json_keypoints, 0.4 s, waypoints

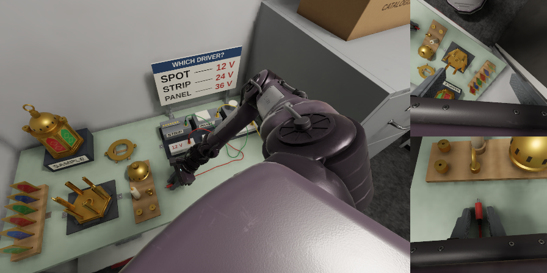R 430 -226 16, 29 59 -76, 90 -44 0, 28. L 470 181 537, 0 0 -100, 0 100 0, 110. Base. Head -50 53. Camera 103 -58 816, 38 -46 -80, -77 -64 0
{"right": {"points": [395.1, -296.4, 106.2, 408.5, -215.3, 15.6, 451.2, -236.3, 15.6]}, "left": {"points": [470.5, 181.4, 656.6, 470.3, 246.5, 536.7, 470.4, 116.5, 536.6]}, "base": [0.0, 0.0, 0.000], "head": [-0.875, 0.927]}

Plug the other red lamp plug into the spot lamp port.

{"right": {"points": [395.5, -296.3, 105.5, 421.0, -221.3, 14.8, 439.0, -230.1, 14.8]}, "left": {"points": [470.5, 180.9, 656.7, 470.3, 245.9, 536.7, 470.4, 115.9, 536.7]}, "base": [-0.1, 0.0, 0.000]}
